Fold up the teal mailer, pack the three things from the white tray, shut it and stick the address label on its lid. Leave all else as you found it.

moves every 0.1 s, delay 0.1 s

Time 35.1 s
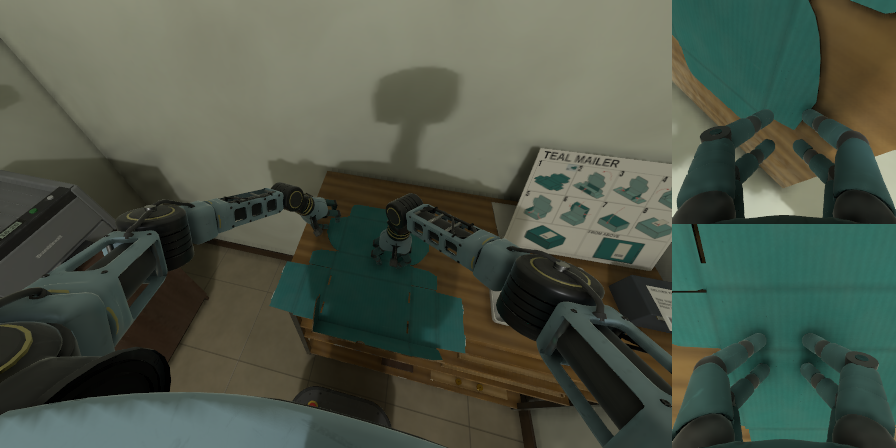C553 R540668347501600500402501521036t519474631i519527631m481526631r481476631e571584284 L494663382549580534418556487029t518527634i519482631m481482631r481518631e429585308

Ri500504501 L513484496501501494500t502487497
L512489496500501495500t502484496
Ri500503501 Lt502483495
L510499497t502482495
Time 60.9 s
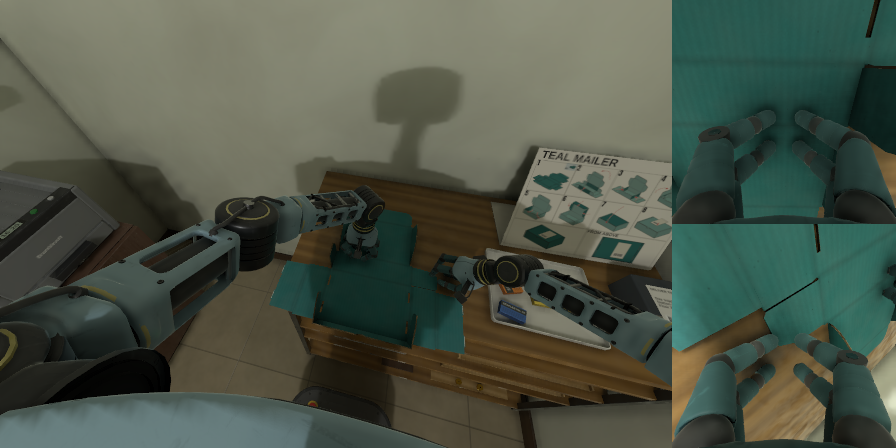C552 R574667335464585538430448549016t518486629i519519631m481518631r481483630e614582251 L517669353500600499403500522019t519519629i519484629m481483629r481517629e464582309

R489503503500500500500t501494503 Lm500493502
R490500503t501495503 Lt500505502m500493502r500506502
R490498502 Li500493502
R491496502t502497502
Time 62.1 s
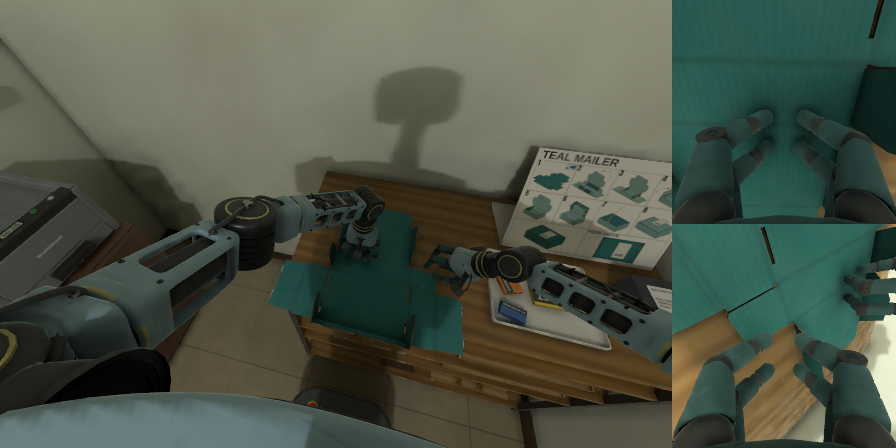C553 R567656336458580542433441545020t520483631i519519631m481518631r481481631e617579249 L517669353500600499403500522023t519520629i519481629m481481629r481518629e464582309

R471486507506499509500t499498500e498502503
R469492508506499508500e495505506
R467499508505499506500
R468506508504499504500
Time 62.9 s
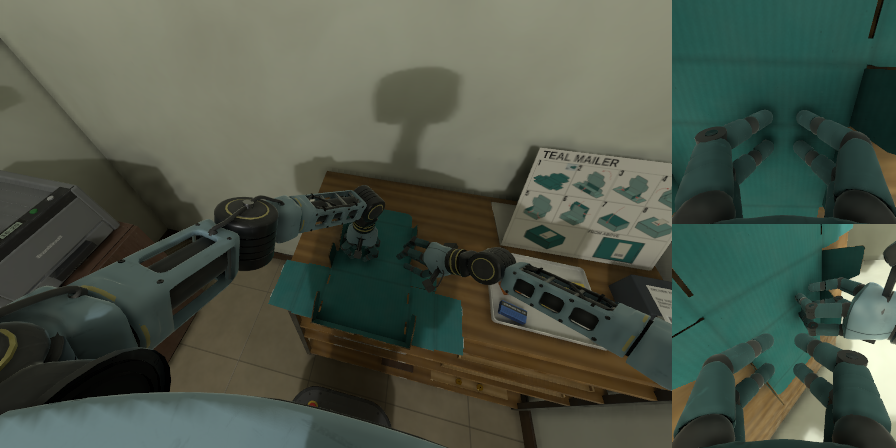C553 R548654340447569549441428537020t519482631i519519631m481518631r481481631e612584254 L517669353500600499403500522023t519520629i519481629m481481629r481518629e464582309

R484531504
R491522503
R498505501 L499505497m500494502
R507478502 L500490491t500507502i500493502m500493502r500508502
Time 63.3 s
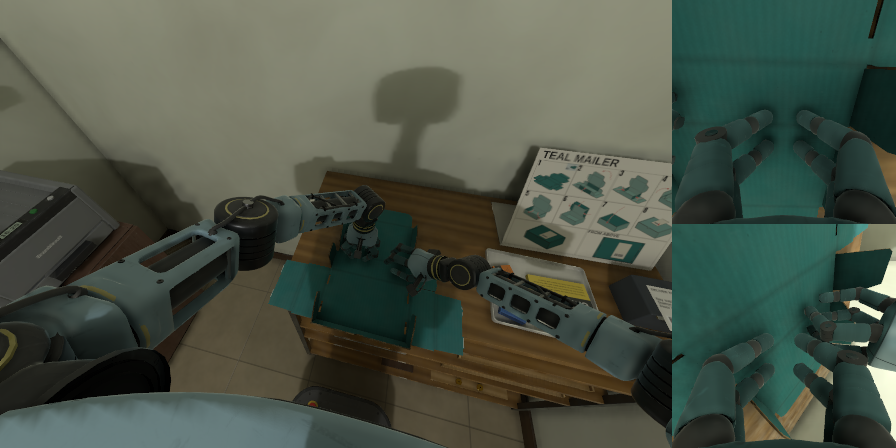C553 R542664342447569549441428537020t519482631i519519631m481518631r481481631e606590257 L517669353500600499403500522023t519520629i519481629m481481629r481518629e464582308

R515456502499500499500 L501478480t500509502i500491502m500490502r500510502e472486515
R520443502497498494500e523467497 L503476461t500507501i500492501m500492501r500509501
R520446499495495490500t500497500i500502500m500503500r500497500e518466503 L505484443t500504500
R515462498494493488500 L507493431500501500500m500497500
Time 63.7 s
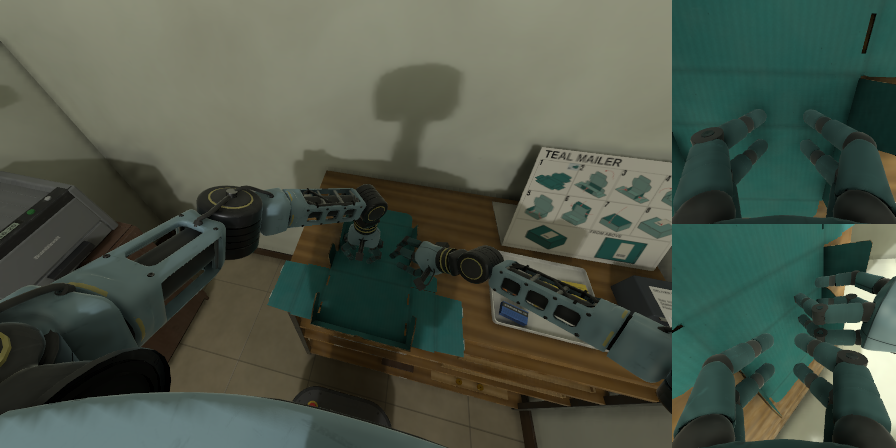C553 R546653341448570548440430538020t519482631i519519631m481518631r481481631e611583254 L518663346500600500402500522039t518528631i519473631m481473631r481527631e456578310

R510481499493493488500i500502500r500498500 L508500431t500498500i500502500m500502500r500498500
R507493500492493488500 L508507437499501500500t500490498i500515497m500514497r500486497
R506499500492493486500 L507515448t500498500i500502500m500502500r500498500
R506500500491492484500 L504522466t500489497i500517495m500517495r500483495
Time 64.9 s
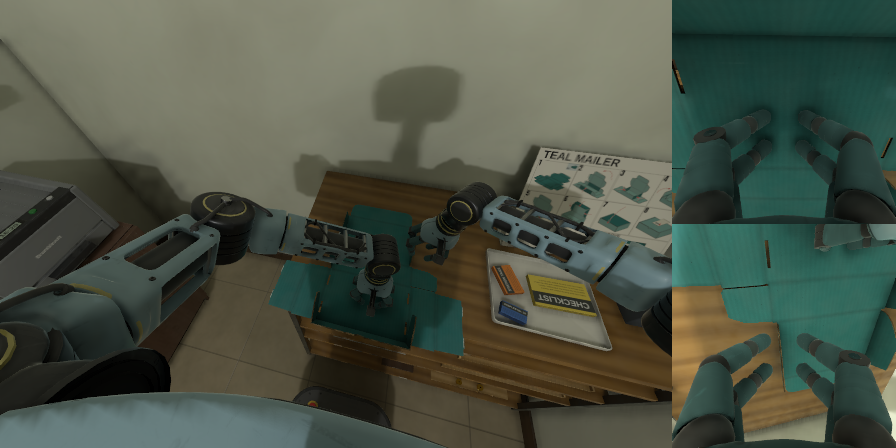C553 R557646341488598513405485528025t519479631i519521631m481521631r481479631e603571272 L523668317500600500403500523027t518522630i519478630m481479630r481521629e453582310

Lt500509503m500490503r500510503
Li500491502r500510502
Lt501510502m500491502r500510502
Lt501510502r500510502
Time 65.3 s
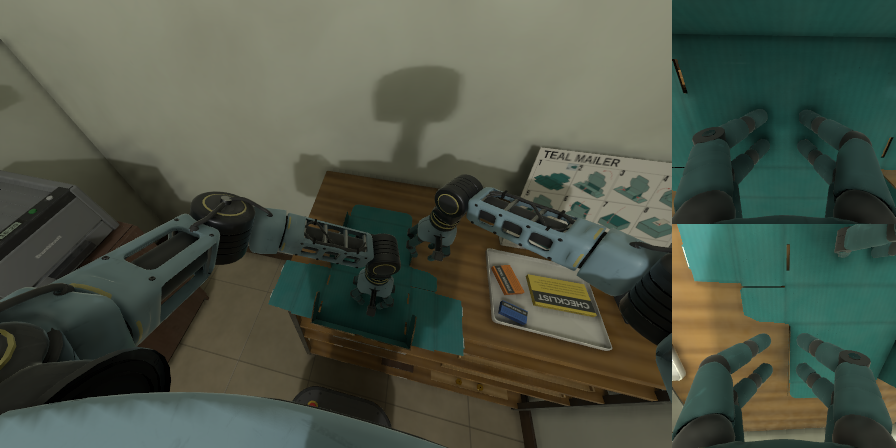C553 R558646341498600506403496523025t519479631i519521631m481521631r481479631e599570276 L523668317500600500403500523031t518523631i519475631m481476631r481523631e453582311

Lt501511502m500491502
Lm500491501r500509502
R498499499 Li500493501m500491501r500509502
hold
Lt500510501i500494501r500509501
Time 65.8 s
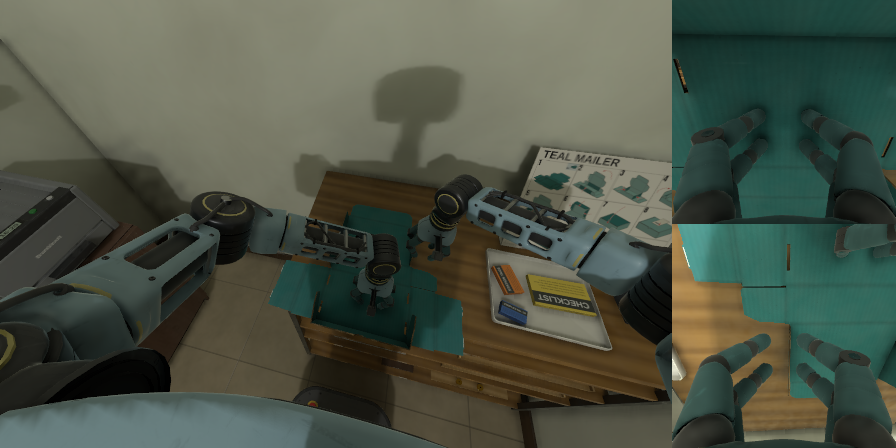C553 R558646341498600506403496523025t519479631i519521631m481521631r481479631e599570276 L523668317500600500403500523035t519525631i519473632m481473632r481525631e453582311

Li500495501m500495501
hold
Li500496501m500496501
Rt500502500i500497500m500498500r500503500 L496509500t500508501i500496500r500507501
R505505497502503504500t500504499i500494498m500494498r500507498 L495499506t500505501i500498500m500498500r500504501
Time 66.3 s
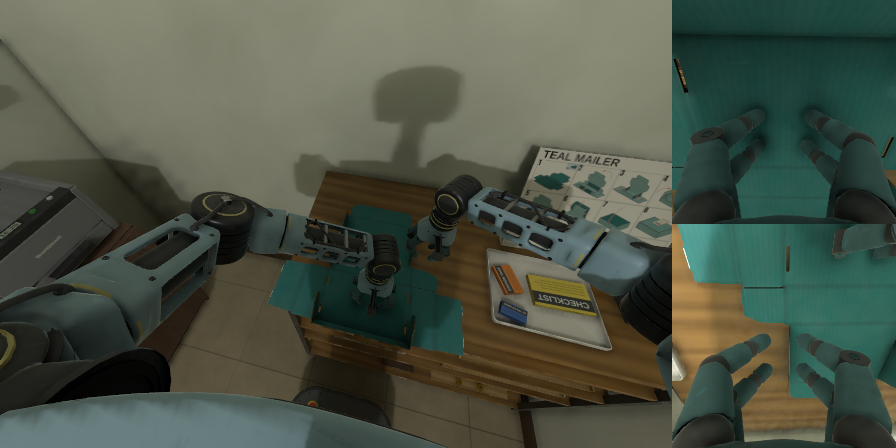C553 R558646341498600506403496523025t519479631i519521631m481521631r481479631e599570276 L523668317500600500403500523039t519528631i519473632m481472632r481527631e453582311

R513511494505508509500t500501500i500498500m500499500r500502500e520503481 L494485514t500503500r500504500
R520516490508511513500t500504499i500492498m500493498r500508498 L494479532i500498500r500503500
R523517487509513515500t500500501i500501501m500501501r500499501 L495481547500501499500t500496499i500503499m500503499r500496499
R524518485509513515500m500500501 L494495555t500495499i500508498m500508498r500492498
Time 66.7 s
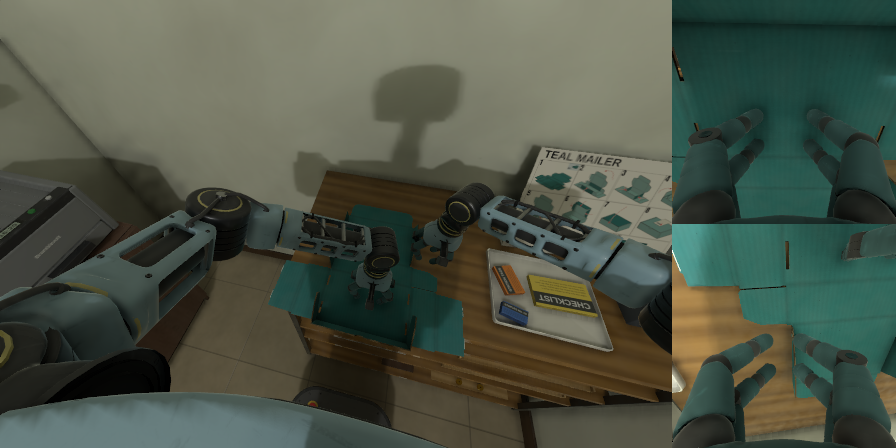C553 R561649339491599511405488530018t519482631i519517630m481518630r481484631e605571270 L522664321500600500403500523044t519531631i519471631m481470632r481530631e452580311

R524518486509514516500 L494507553t500499500i500502500m500502500r500498500e516500497
R523519487509513516500r500498500 L495517539t500494499i500509498m500510498r500491498
R523519487509513516500 L496523522t500499501i500499501m500500501r500500501
R521520488509512514500 L497520507t500494499i500509498m500509498r500491498
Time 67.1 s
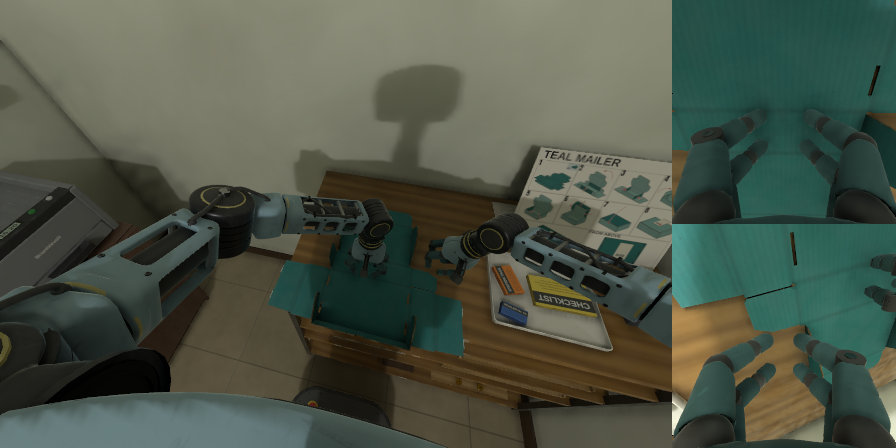C553 R569655335475594524415467542019t519482631i519518631m481518631r481483631e613574258 L520665339500600499403501524035t519527631i519475631m481475631r481525630e455579311

R518521489508511512500 Lt500501500i500497501m500497501r500503501
R511524493506509509500 Lm500497501r500504501
R504527498 Lt500502501m500495501r500506501
R496522501 Lt500503502i500495502r500507502
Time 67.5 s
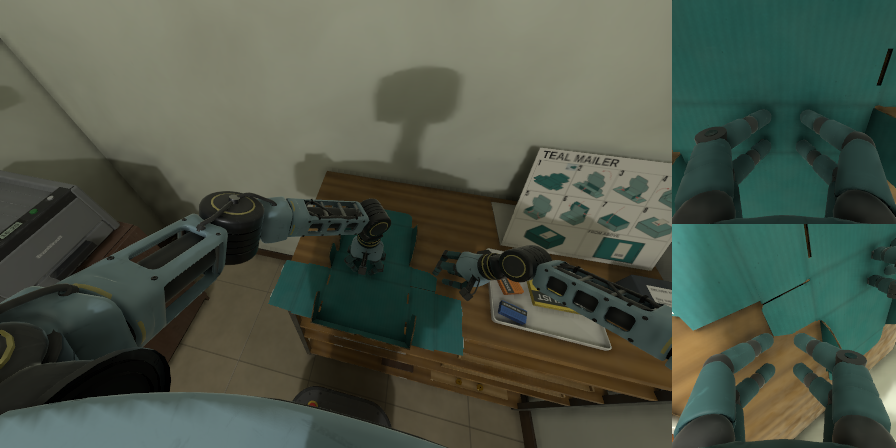C553 R576662333465586537428451548020t519482631i519518631m481518631r481482631e617578250 L520668342500600500403500524029t519524630i519479630m481478630r481521630e458581311

R489513503 L499508499i500494502m500494502r500507502
R485505503500500500500 Li500493501m500493502r500508502
R483504504t500496501 Li500492501r500508502
R486503504t500495502 Lt499503501m500494501
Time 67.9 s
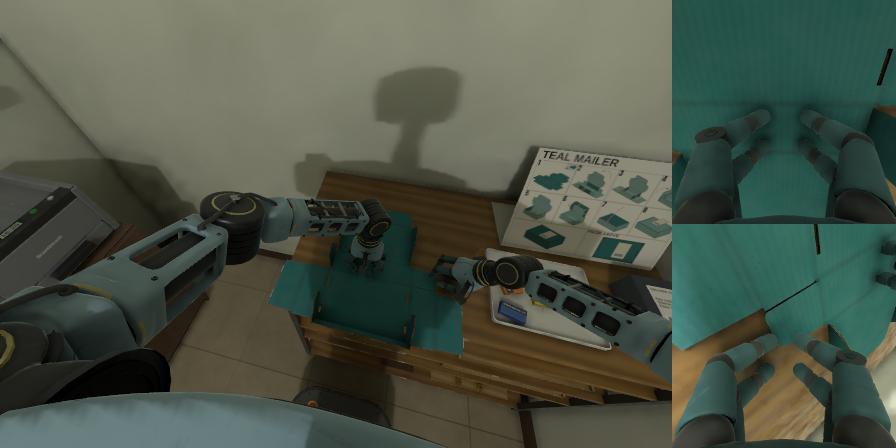C553 R574667334464585538430449549016t519486630i519518631m481518631r481482631e615581251 L520668342500600500403500524031t519524631i519477631m481476631r481523630e458581311

Rt500496502 Li500495501m500494501r500507502
Rt501497502 Li500496501m500494501
Lt500501501m500494501
R491506502
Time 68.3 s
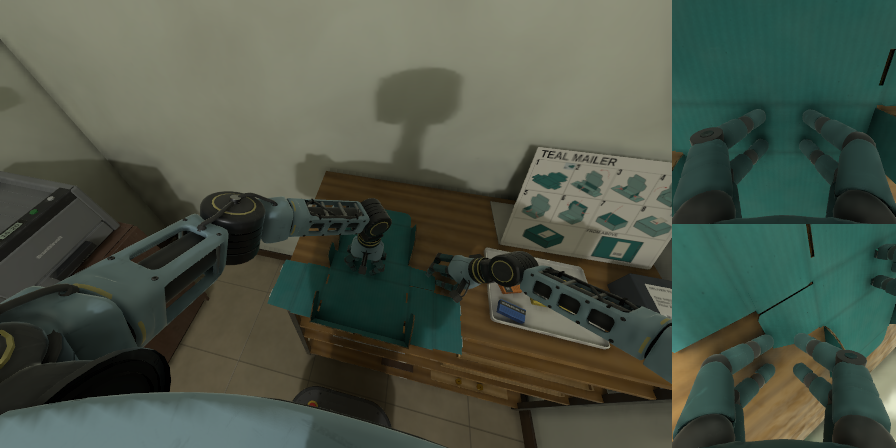C552 R572666334465586538429449549020t518482630i519518631m481518631r481482631e614581253 L519668342500600500403500524037t518526631i519474631m481474631r481526631e457581311

Li500497501
R491505502t502499502 L497510500
R491503502 Lm500497501r500507501
R491502502 L497511500i500498501
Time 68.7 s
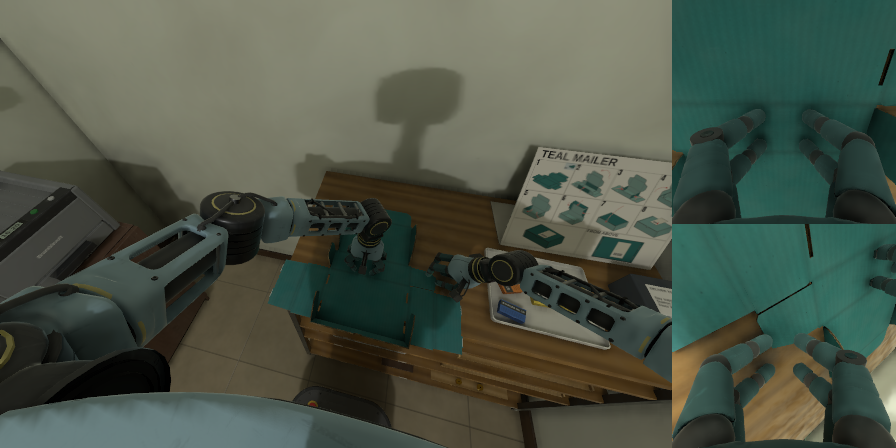C552 R572666335465586537429450549021t518480631i519518631m481518631r481482631e614581253 L519668342500600500403500524037t519526631i519473631m481473631r481525631e457581311

R492501501t502501501
R492499501t503502501 L497512500m500498501
R492497501t503504500 Lt500501501
R491492501501501502500 Li500499501m500499501
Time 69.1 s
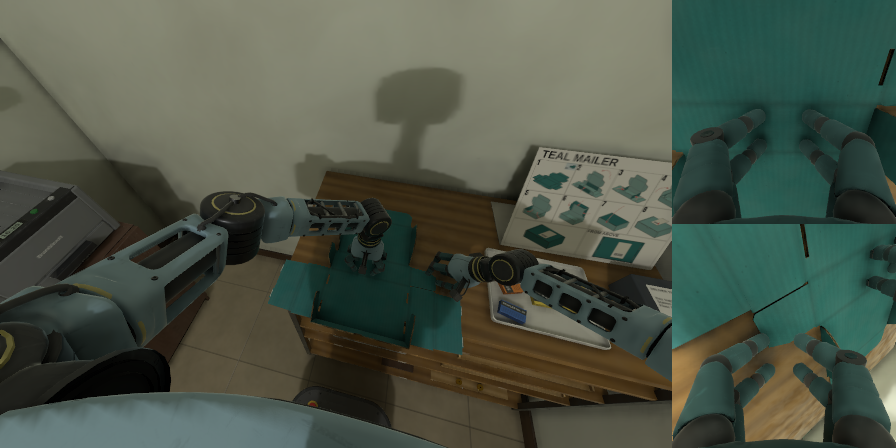C552 R571665335465586538429449549025t518477633i519518631m481518631r481482631e614580252 L520668342500600500403500524037t519526631i519473631m481473631r481525631e458581311

R491487501502501504500t502508498
R488480501503500506500t502510497e506493495
R484476502504500507500t502513497e507491494 Lm500499501
R483480503504500506500t501515496 Lm500499501
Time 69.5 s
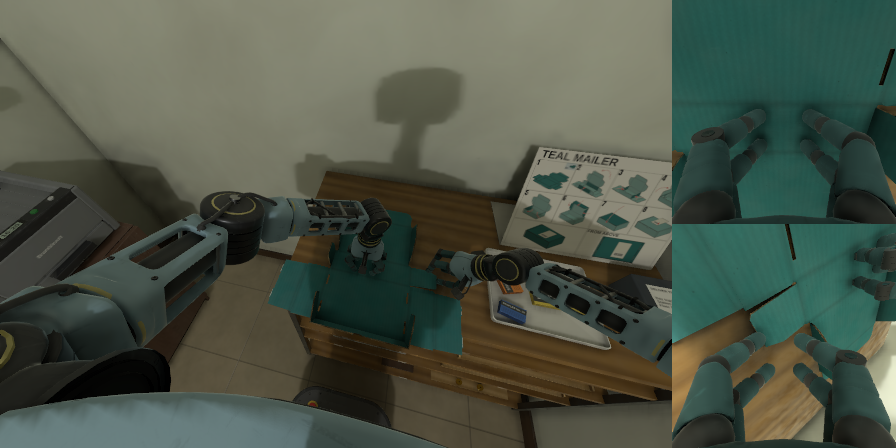C552 R570660335462584540430446547028t519474633i519518631m481518631r481482631e615579251 L519668342500600500403500524036t519527631i519474631m481474631r481527631e457581311

Rt500509497 Lt500499501
R497496502501500502500t499499500 Li500499500
Rt499496501 L498512499500500500500r500504502
Rt499496501 Lm500500501
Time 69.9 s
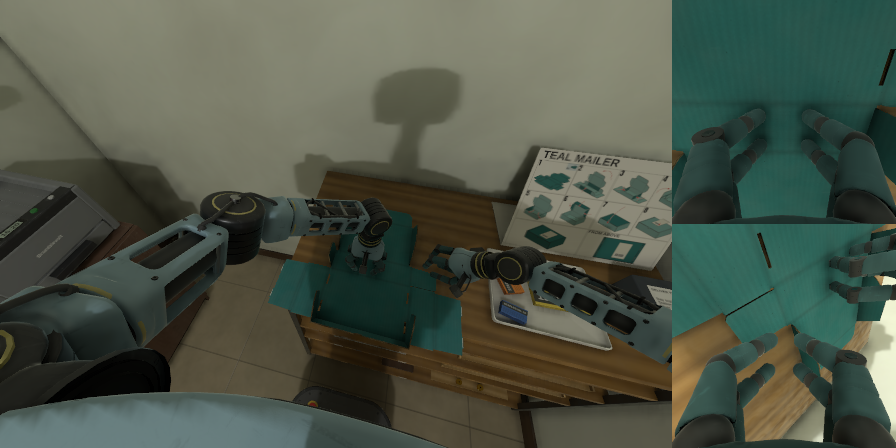C553 R567656335459581543433442546016t520485630i519518631m481518631r481482631e618577250 L520668342500600500403500524036t519526631i519473632m481473632r481527631e459581311

Lm500500501r500503501
R505505498501504501500 Lt499499500m500500501
R515511495502510501500 Lm500500501r500502501
R523518493503516502500 Lm500501500
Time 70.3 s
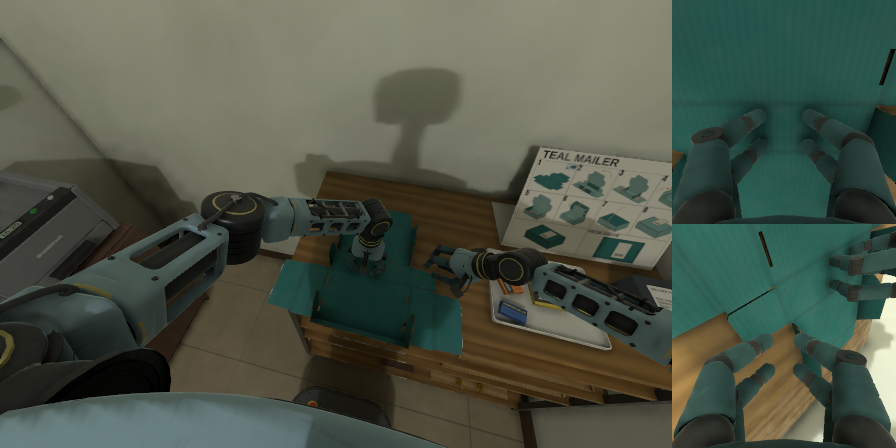C553 R568657335459580544434441547019t519482631i519518631m481518631r481482631e618577249 L520668342500600500403500524036t519527632i519474631m481474632r481528632e459581311

R526520493504517502500 Lr500501501
R520521494503514501500 Lt500498500
R510521497502509501500 Lr500500501
R500516500 Li500500499
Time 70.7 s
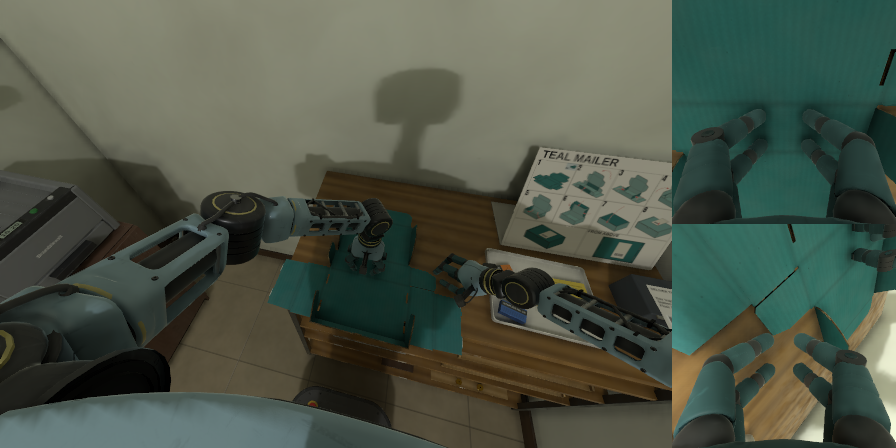C552 R576663332466577554445438555019t519482631i519518631m481518631r481482631e619579244 L520668342499600500403499524036t519527631i519474631m481474631r481528632e458581311

R493509503 Li500500499m500501500
R490504504 Lt500497500i500501500r500499500
R489502504
R490501504t500498501 Lm500502500r500499500
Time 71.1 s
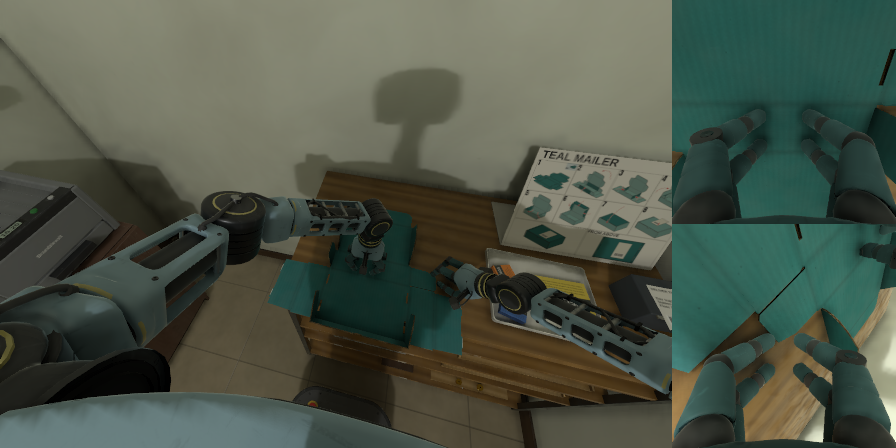C552 R575666333467577555446437556018t519484630i519518631m481518631r481482631e618581245 L520668342499600500403499524036t519526631i519474631m481473631r481527631e459581311

Lr500498500
hold
Rt501499501 Lm500502500
Lr500497501
hold
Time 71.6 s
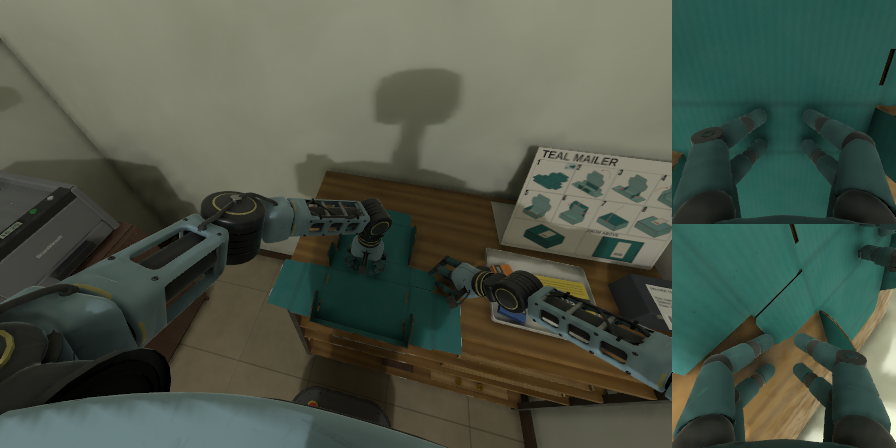C552 R573666333468577555446438556020t518482631i519518631m481518631r481482631e617582245 L520668342499600500403499524036t519526631i519475631m481474631r481528631e458581311

Lt500496500m500503501r500496501
R494501503 Li500500501r500496500
Lr500495500
R494500503t502500500
R494499503 Lm500504500
R494498503t502502500 Lr500495500
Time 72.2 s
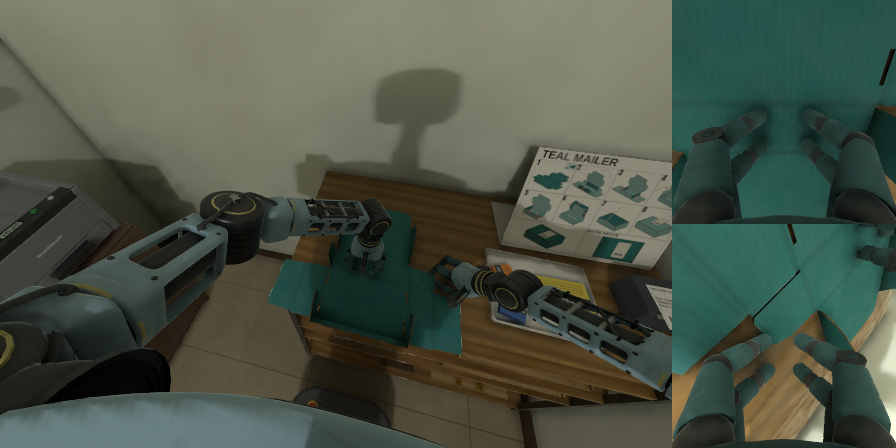C552 R573665333468577555446438556022t518480632i519518631m481518631r481482631e617582245 L520668342500600500403500524035t519526631i519475631m481473631r481527632e458581311

R493494502t502504500 Lr500494500
R492491502500500501500t502505499
R491487503500498501500t502507498 Lt500496499i500499500r500494499
R488484504500495501500t502509498 Lm500505499r500493499
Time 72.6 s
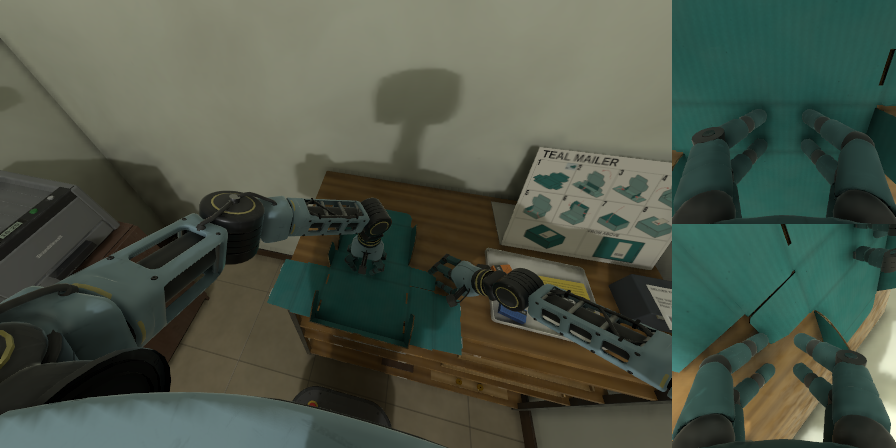C552 R573664333468577555445438556025t518476633i519518631m481518631r481482631e617581245 L519668342500600500403500524035t519526631i519475631m481473631r481527632e458581311

R485482505500492501500t502511497
R482482506500490502500t502512497
R483486505500492502500t502513497 Lm500504500r500491499
R485493505t502513497 Li500498501
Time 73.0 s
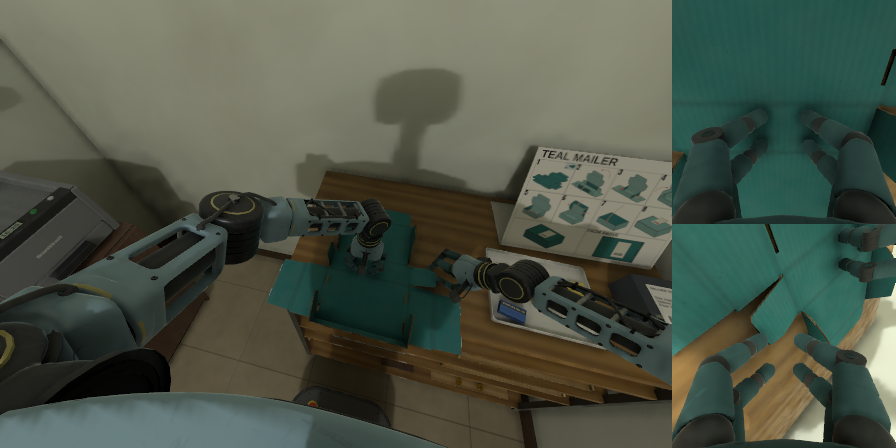C552 R570658334464578552441439552025t518477632i519518631m481518631r481482631e618578246 L519668343500600501403500524032t519523630i519475631m481475631r481528631e457581311

Rt502512497 Lt499500500r500490499
Lr500489499
Rt501501501 Lt500501501i500498501
Rt501495503 Lt500502501i500498501r500489499
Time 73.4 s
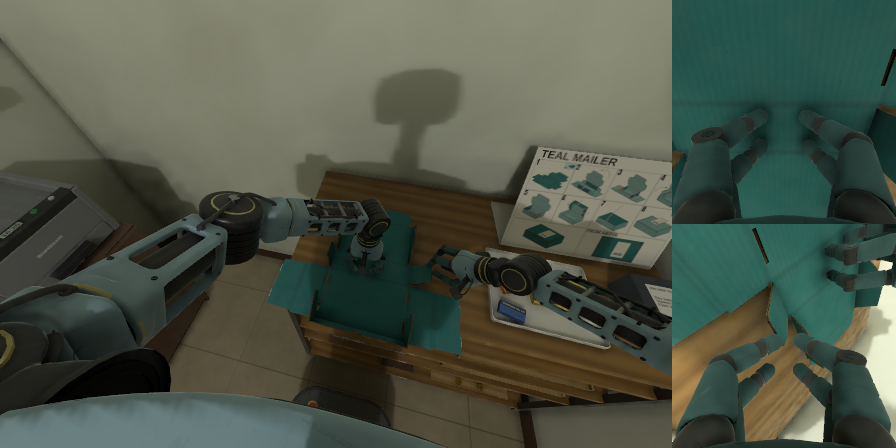C552 R568655334461578550439438549008t520493626i519518631m481518631r481482631e618577247 L519668343500600501403500524032t518523630i519475631m481474631r481528631e457581312

Rt501490505 Li500498501r500489499
Rt501486506 Lt500503501
R494504504500498500500t500483507 Lt500503501r500495500
R486499506499493500500t500482508 Lt500503501i500496501r500499500
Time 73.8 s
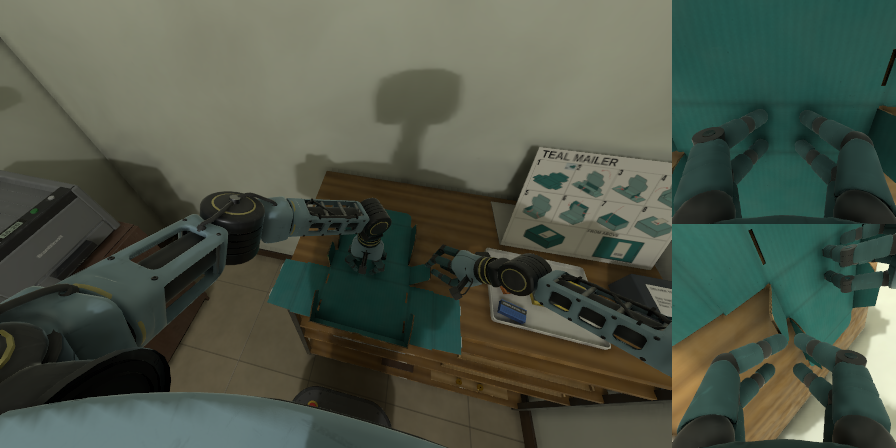C552 R568654334461577550440437549007t520495626i519518631m481518631r481482631e618577247 L520668343500600500403500525032t518524630i519476631m481475631r481519630e458581311

R478494508499490501500t500482507 Lr500506501
R469492510502492504500t500483506e494502513 Lt500503502i500495502r500507501
R465494510504495506500t500485505 Li500494502r500508501
R462499510506498507500t500485505 Lt501503502m500502501r500508501
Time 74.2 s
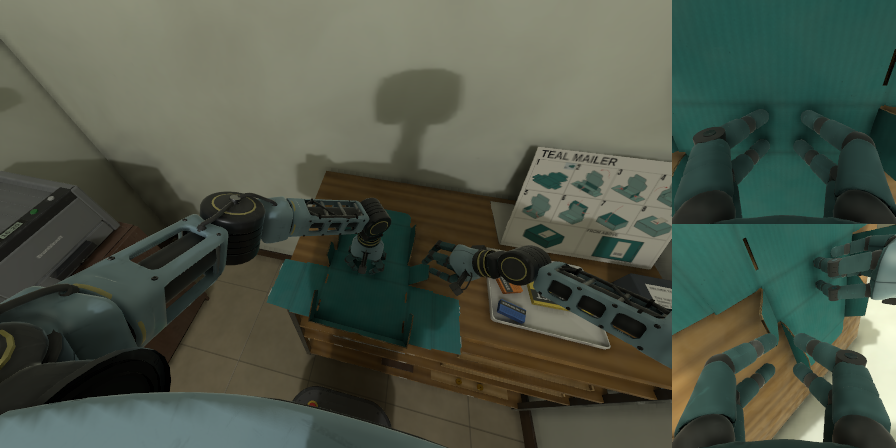C552 R564651336455577546436437544016t519485630i519518631m481518631r481482631e617576249 L519668343500600500403500525032t518525631i519477631m481476631r481519630e457581311

R463505510506499507500t500483505 Lm500501501r500508501
R466510510505500505500t500481505 Li500494501m500501500
R470518509t500480504 Lt501506502r500506501
R475527508t499479504
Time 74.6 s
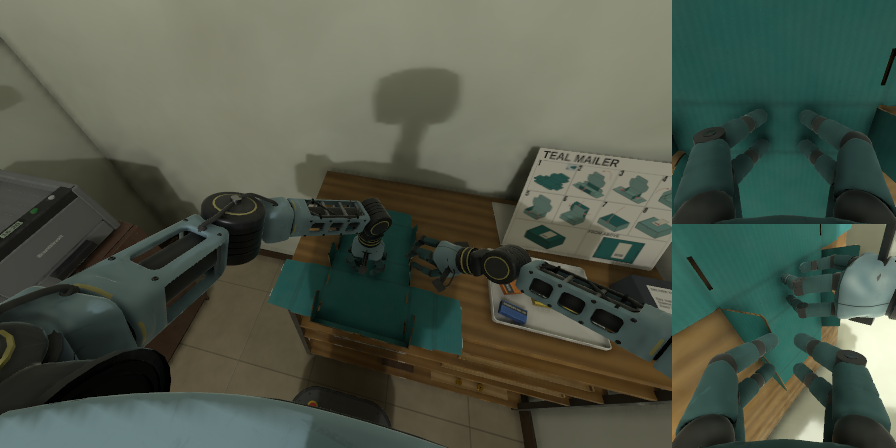C552 R552649338448570549441429539015t519487631i519518631m481518631r481482631e616579252 L521668342501600499403501525032t518523631i519475631m481475631r481525631e459581311

R481534507t499485502 Lt501507502
R485536505501500500500t499497500 Lt501507501m500501500
R490534502t500503499 Lt501507501i500494501
R494523501t500505499 Lt501507501m500499500
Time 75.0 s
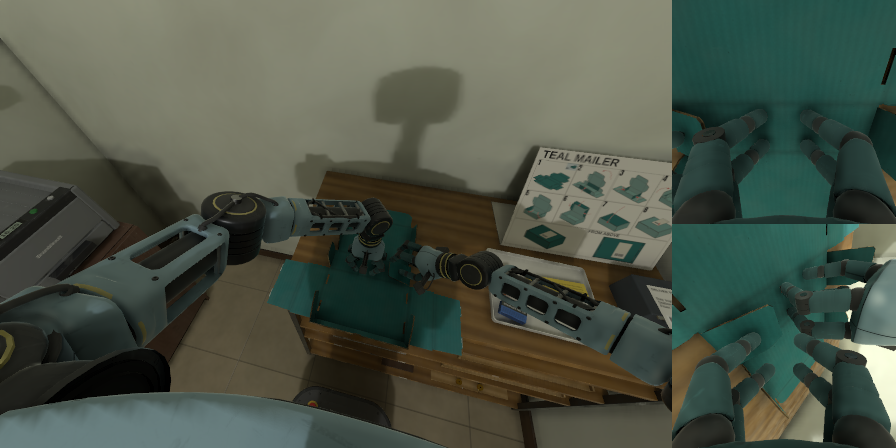C553 R545659340448569550442428538033t518469634i519518631m481518631r481482631e609586256 L520668342500600499403500525032t519524631i519475631m481476631r481526631e459581310

R498506501t500503499 Lt501507501
R503481503t500499500e509488499 Li500493501
R508458505499499498500t501497501e517476497 L496505497t501512501i500487501m500492501r500507501
R515444505497497494500t501500500e521466498 L496490491t500513501i500486501m500491501r500508501
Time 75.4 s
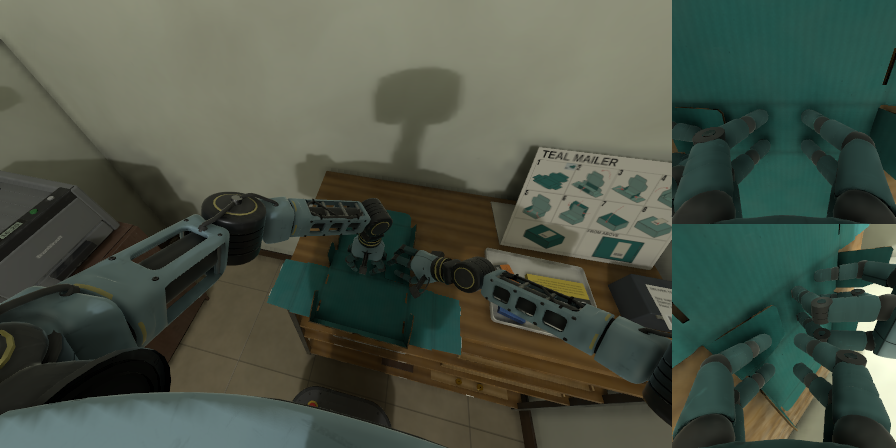C553 R544662340447569550442428538023t518479632i519518631m481518631r481482631e608587257 L520668342500600500403500525033t519525631i519476631m481477630r481527631e458581311

R515448503495495490500t501499500i500503500m500503500r500497500e515469502 L498479478t500514501i500486501m500491501
R512465500494494488500t500501499 L501477458t500505500i500495500r500504500
R507481498493493488500 L501487443t500492500i500503500m500504500r500496500
R505493498493493487500 L501502438t500489500i500511500
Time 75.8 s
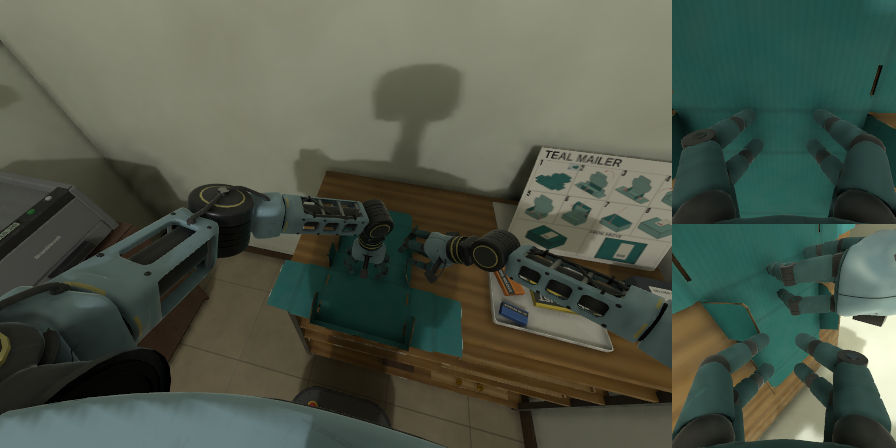C553 R549646340452576544434436539026t519478632i519520631m481520631r481480631e614577255 L520663335500600500403500524059t519538632i519463632m481468631r481534631e453578311

R504497499492493486500 L501514448t500490500r500495500e499508497
R505500500491492484500 L500523468i500506500m500503500r500494500
R505501501490492483500 L499523486499501500500t500497499i500503499m500504499r500496499
R506502500490491482500 L499516495i500502500m500501500r500497500
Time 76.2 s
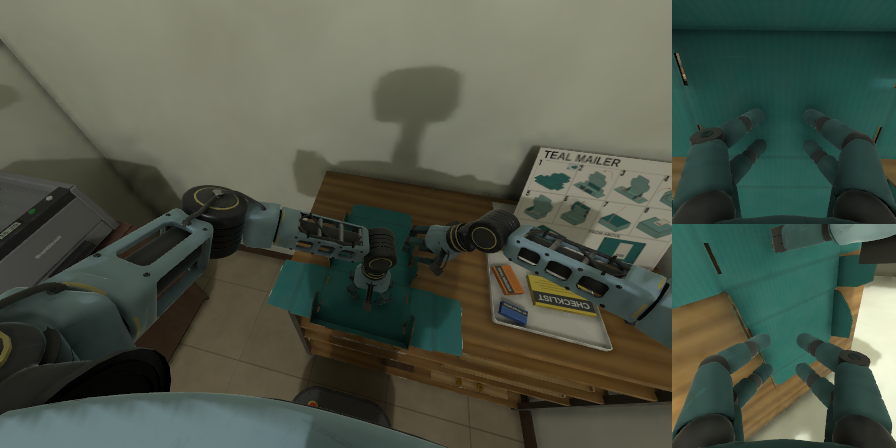C553 R552644341462586534421451537026t519479631i519521631m481521631r481479631e612574261 L521666318500600500403500524039t519527632i519472632m481473631r481529631e451580311

R505502499489491481500 Li500502500r500498500
R506502500489490481500 Lt500498500i500504500m500503500r500497500
R506502501489490481500 Lt500494499i500510498m500510498r500490498
R506502500489490481500 Lt500489497i500517495m500517495r500483495
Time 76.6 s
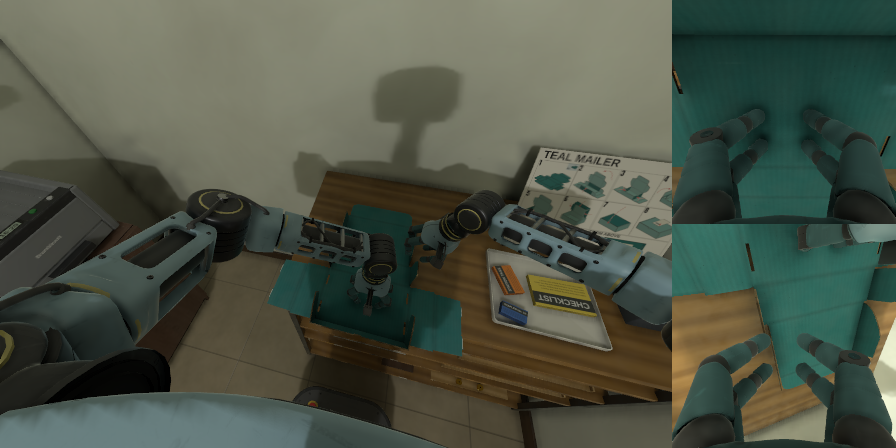C553 R554645340479596519409473533026t519479631i519521631m481521631r481479631e607571269 L521668317500600500403500525038t519527631i519473631m481475631r481528631e452581311

R505502500491492483500 L498509498t500487497i500520494m500518494r500480495
R503501500494495489500 Lt500491498i500513497m500509497r500487497
Lt500504502i500489503m500487503r500510503
Lt500506503
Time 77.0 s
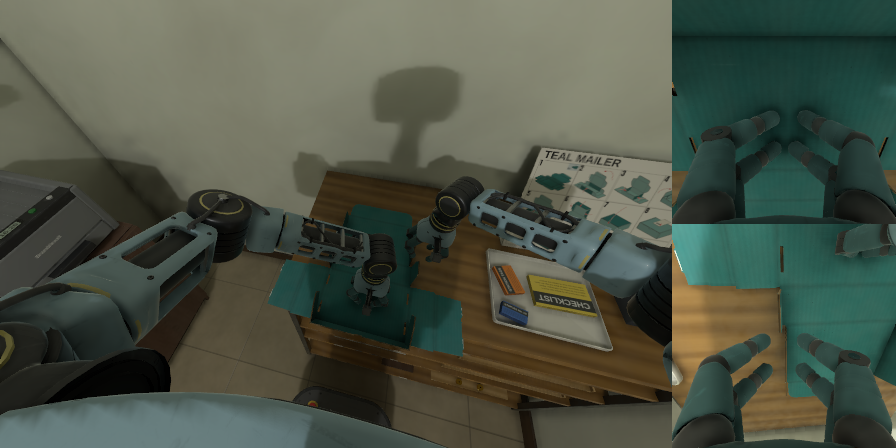C553 R557646340497600507403495525026t519479631i519521631m481521631r481479631e601569275 L521669317499600499403499525015t519520628i519490627m481490626r481511627e453581311

Lt500507504m500486504
R501500499 Lt500506504i500490503m500489503r500511503
Lt500505503i500492502m500490502r500510502
Li500493502m500491502r500508502
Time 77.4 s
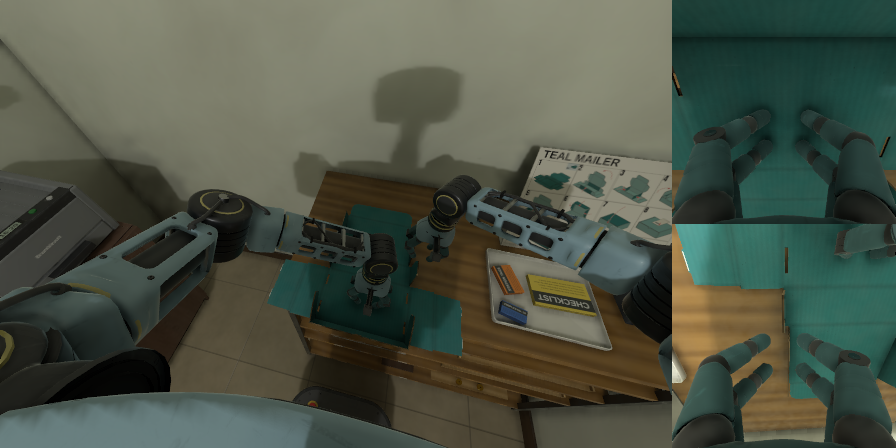C553 R557646340498600506403496525026t519479631i519521631m481521631r481479631e599569276 L521668317499600499403499525031t518525631i519478630m481479630r481522630e452581311

L499500500500500500500t500505502m500492502r500507502
Li500494501
Lr500505501
Li500499500
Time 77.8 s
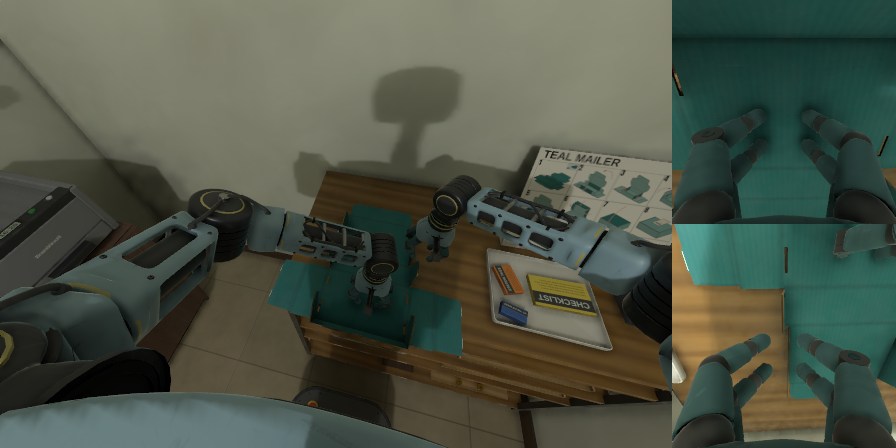C553 R557646340498600506403496525026t519479631i519521631m481521631r481479631e599569276 L521668317498600499403499525038t518527632i519472632m481473631r481528632e453581311

Lt500502500i500503500r500501500
L498502500i500504499m500497500r500497499
L496506499501500499500t500502499m500498500r500496499
R499499498 L495509498501500498500t500501499m500499500r500496499
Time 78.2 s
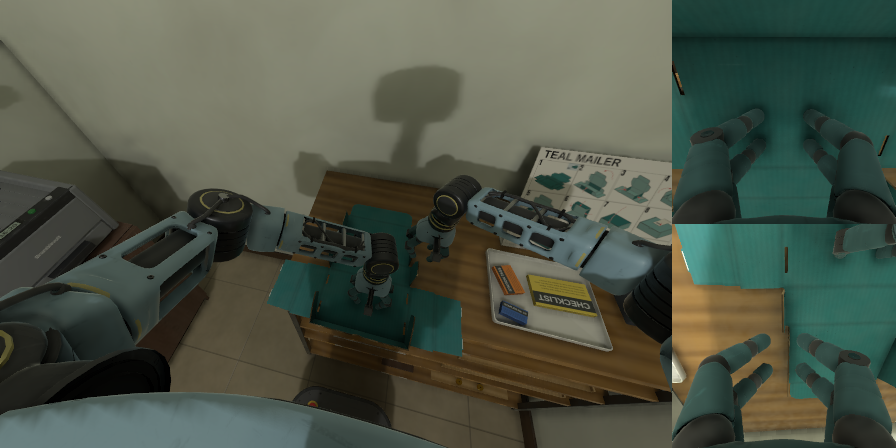C553 R557646340498600506403496525026t519479631i519521631m481521631r481479631e599569276 L521668317499600499403499525039t518527632i519473632m481472632r481530632e452581311

L495509498
L495509498m500501500r500498500
Lm500502500
Lt500502501m500503500r500498500
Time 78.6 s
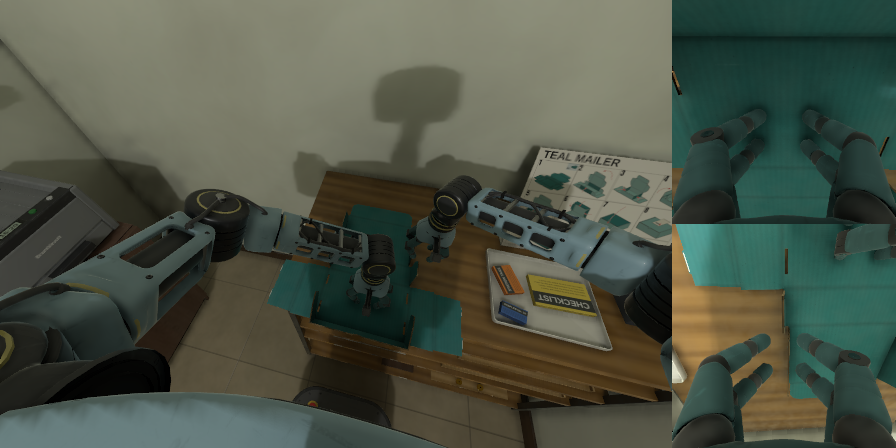C553 R557646340498600507403496525026t519479631i519521631m481521631r481479631e600569276 L521668317500600500403500525036t518526630i519474631m481470631r481526631e451581311

Lm500505500
hold
Lm500506500
R500500499 Lm500507500r500498501
R500499499 Lm500508500
Lt501502502i500501501m500509500
Li500501500m500510499
Lm500510499r500497500
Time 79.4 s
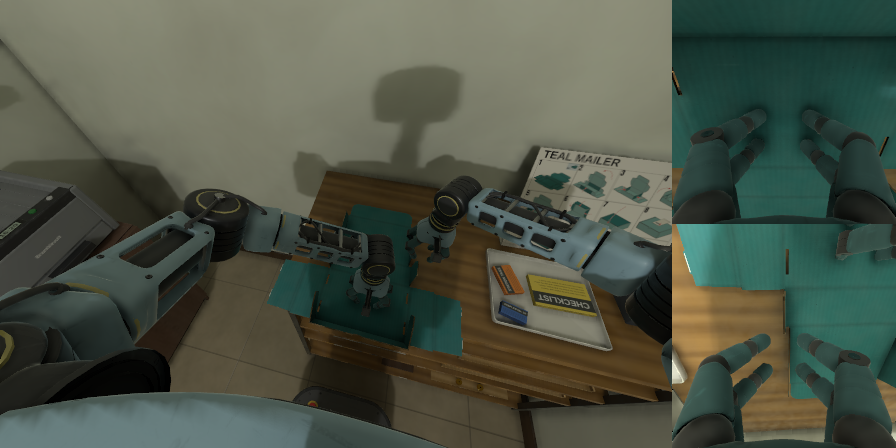C553 R557645340497600507403496525026t519479631i519521631m481521631r481479631e600569276 L521668317501600501403500525035t518526631i519474631m481470632r481526631e451581311

Lm500509499
Lm500505499
R499505499t500501500i500497499m500497499r500502499 Li500501500
R498514500t500505499i500491498m500491498r500508498 Lm500501499
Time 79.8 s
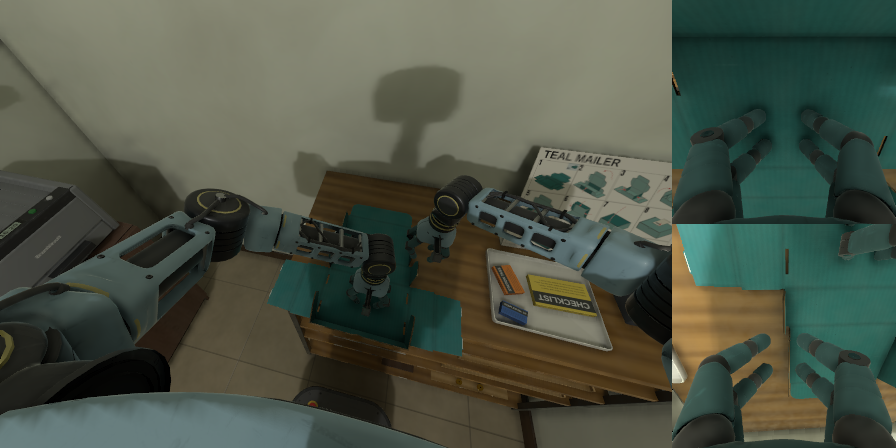C553 R557645340497600506403496525026t519479631i519521631m481521631r481479631e600569276 L520668317500600500403500525035t518525631i519474631m481479631r481525631e451581311

R497523500t500501499i500497499m500497499r500502499 Lm500496500
R497528500t500505499i500492498m500493498r500507498 Lt501504501m500495500
R498524500500500499500t500501500i500499500m500499500r500500501 Lm500495500
R498514500t500504499i500493498m500494498r500506498 Li500502500m500497500
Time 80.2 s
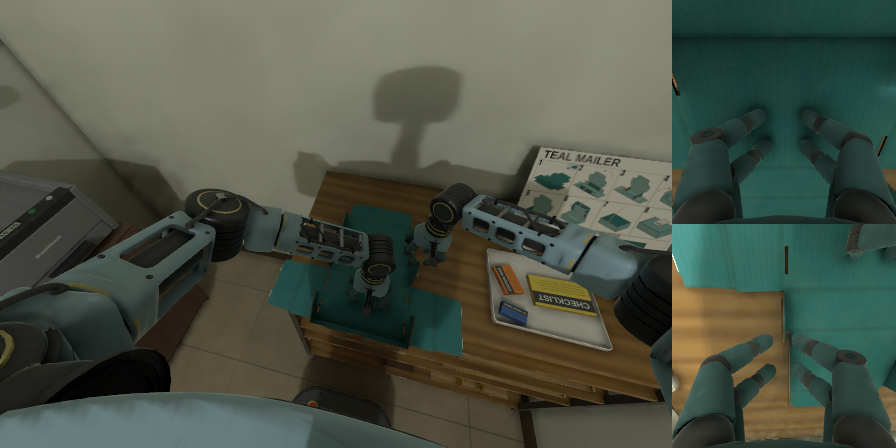C553 R557652340498600506403496525017t519482630i519515630m481516630r481484630e598572276 L520668317499600500403499525035t518524631i519474631m481478630r481525631e451581311

R499505500t500498501i500503501m500503501r500497501 Lt501505501
Rt500502500i500497500m500497500r500503500
Rt500502501i500499502m500500502r500500502 Lm500499501r500499501
hold
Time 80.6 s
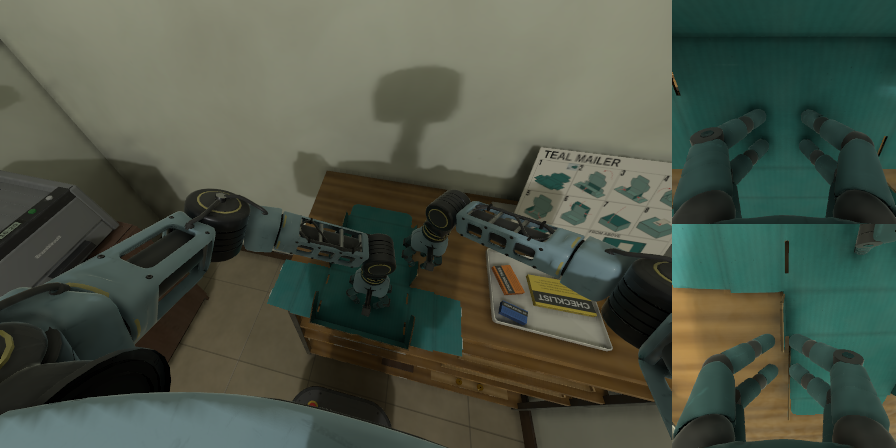C553 R556655340498600506403497525014t519483630i519513630m481514630r481485630e596574276 L521668317500600500403500525035t519525631i519474631m481475630r481525631e451581311

Rt500503501i500497501m500498501r500502501
Rt500504500i500496500m500496500r500504500
Rt500504500i500495500m500496500r500505500 Li500502501
Rt500505500i500495500m500496500r500505500
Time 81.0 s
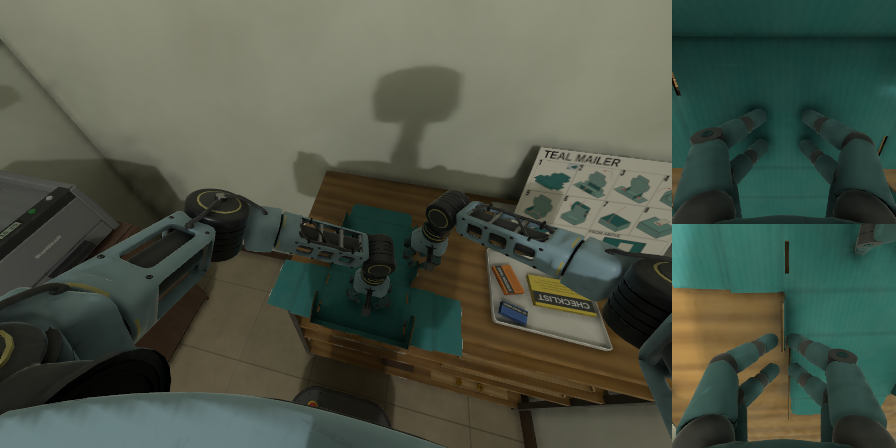C553 R556655340498600506403497525006t519487631i519510631m481511631r481488631e596574276 L521668317500600501403500525035t519525631i519474631m481475631r481526631e451581311

Rt500504500i500496500m500496500r500504500 Lt500505502
Rt500499500i500500499m500496500r500505500
Rt500502499i500496498m500498499r500502499
Rt500506497i500490495m500493496r500508496
